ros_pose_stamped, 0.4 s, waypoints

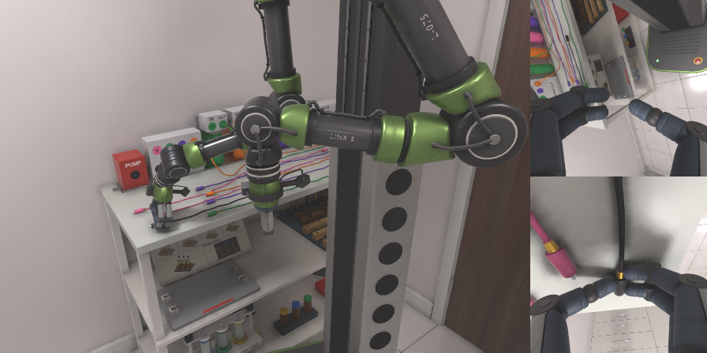R 429 -275 2, 25 13 -96, -34 94 3, 6, tips 0 -10 127, 12 13 130, -12 12 131. L 171 92 208, -14 -62 -77, 11 76 -64, 21, tips 0 20 130, 12 -18 131, -12 -18 131. Base. Camera 322 772 591, -20 -89 -40, -97 24 -4
right_pose: {position: {x: 0.4289, y: -0.2746, z: 0.0021}, orientation: {x: -0.171, y: 0.975, z: 0.041, w: 0.135}}
right_gripper: {position: 0.0059}
right_thumb: {thumb_x: 0.0000, thumb_y: -0.0103, thumb_z: 0.1269}
right_index: {index_x: 0.0115, index_y: 0.0129, index_z: 0.1296}
right_middle: {middle_x: -0.0115, middle_y: 0.0125, middle_z: 0.1309}
left_pose: {position: {x: 0.1706, y: 0.0920, z: 0.2082}, orientation: {x: -0.074, y: -0.938, z: 0.337, w: 0.045}}
left_gripper: {position: 0.0212}
left_thumb: {thumb_x: 0.0000, thumb_y: 0.0199, thumb_z: 0.1297}
left_index: {index_x: 0.0115, index_y: -0.0183, index_z: 0.1307}
left_middle: {middle_x: -0.0115, middle_y: -0.0183, middle_z: 0.1307}
base: {forward: 0.0000, left: 0.0000, turn_left: 0.000}

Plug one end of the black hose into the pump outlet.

right_pose: {position: {x: 0.4288, y: -0.2748, z: 0.0011}, orientation: {x: -0.171, y: 0.975, z: 0.042, w: 0.135}}
right_gripper: {position: 0.0000}
right_thumb: {thumb_x: 0.0000, thumb_y: 0.0034, thumb_z: 0.1179}
right_index: {index_x: 0.0115, index_y: 0.0016, index_z: 0.1236}
right_middle: {middle_x: -0.0115, middle_y: -0.0015, middle_z: 0.1227}
left_pose: {position: {x: 0.1707, y: 0.0914, z: 0.2083}, orientation: {x: -0.074, y: -0.939, z: 0.333, w: 0.045}}
left_gripper: {position: 0.0211}
left_thumb: {thumb_x: 0.0000, thumb_y: 0.0198, thumb_z: 0.1298}
left_index: {index_x: 0.0115, index_y: -0.0189, index_z: 0.1308}
left_middle: {middle_x: -0.0115, middle_y: -0.0189, middle_z: 0.1308}
base: {forward: 0.0001, left: -0.0003, turn_left: 0.000}
